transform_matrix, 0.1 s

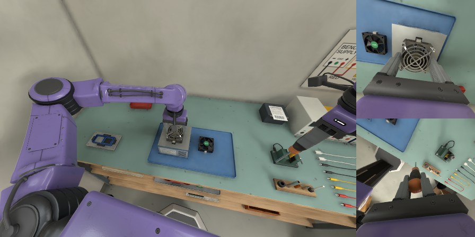R 399 -275 341, 0 0 -100, 74 -67 0, 29. L 460 131 144, 0 0 -100, -10 100 0, 75. Base. Head 16 50. Camera 124 21 647, 62 18 -77, 28 -96 0
right matrix: 0.674 0.738 -0.005 0.399 0.738 -0.674 0.002 -0.275 -0.002 -0.005 -1.000 0.341; gripper: 0.029
left matrix: -0.995 -0.096 -0.003 0.460 -0.096 0.995 -0.003 0.131 0.003 -0.003 -1.000 0.144; gripper: 0.075
base: 0.000 0.000 0.000
head: 0.281 0.872

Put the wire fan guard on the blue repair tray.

right matrix: 0.674 0.738 -0.004 0.399 0.738 -0.674 0.002 -0.275 -0.001 -0.005 -1.000 0.341; gripper: 0.019
left matrix: -0.995 -0.096 -0.004 0.460 -0.096 0.995 -0.002 0.132 0.005 -0.002 -1.000 0.165; gripper: 0.065
